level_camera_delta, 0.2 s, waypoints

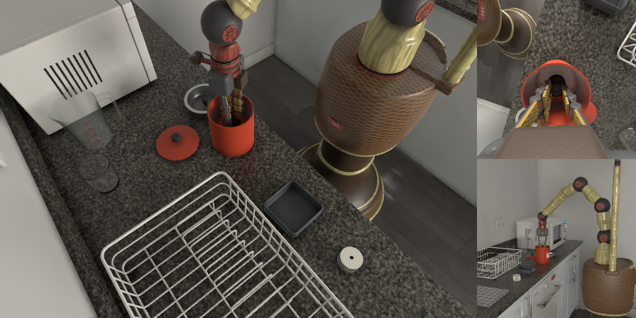R -48 647 557, 0 100 0, -45 0 -90, 24. Base. Camera 1666, -4 84 54, 100 4 0

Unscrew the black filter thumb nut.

R500500500500473500512 B500500500
